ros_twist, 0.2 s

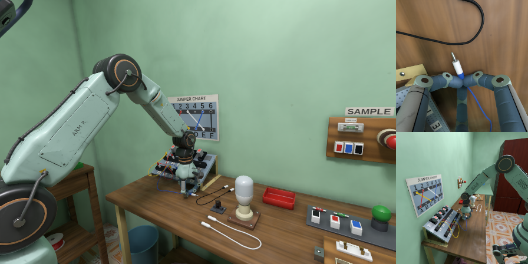R 476 -39 1, 2 0 -100, -73 69 -1, 1, tips 0 -7 133, 8 4 134, -7 4 134. Base. Camera -100 -491 418, 82 55 -19, 55 -84 -5

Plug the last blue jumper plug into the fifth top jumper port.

twist: {linear: {x: 0.000, y: 0.000, z: 0.000}, angular: {x: 0.00, y: 0.00, z: 0.00}}
gripper: {position: 0.000}
thumb: {thumb_x: 0.000, thumb_y: 0.015, thumb_z: -0.002}
index: {index_x: 0.016, index_y: 0.007, index_z: 0.000}
middle: {middle_x: 0.016, middle_y: -0.015, middle_z: -0.004}
cmd_vel: {linear: {x: 0.000, y: 0.000}, angular: {z: 0.00}}
